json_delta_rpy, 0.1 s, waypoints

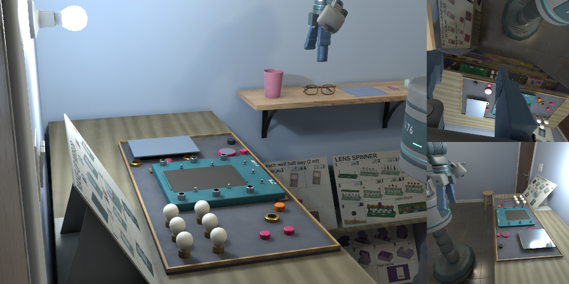R 371 -229 302, 0 0 -100, 0 100 0, 90. Base. Camera 1099 1450 663, -21 -92 -34, -97 22 1

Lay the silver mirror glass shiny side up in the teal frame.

{"arm": {"position": {"x": -0.5, "y": 0.9, "z": 0.5}, "rotation": {"roll": -0.1, "pitch": -0.1, "yaw": 0.0}}, "base": {"forward": 4.2, "left": -21.2, "turn_left": 1.3}}
